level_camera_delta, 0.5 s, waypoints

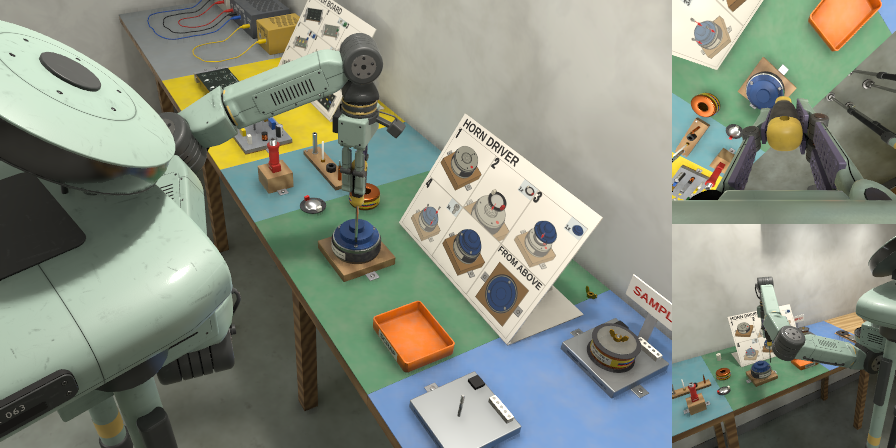R 43 676 1001, 0 100 0, -37 0 -93, 31. Base. Camera 924, 0 62 79, 100 0 0

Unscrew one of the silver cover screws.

R498510512500624500469 B500500500
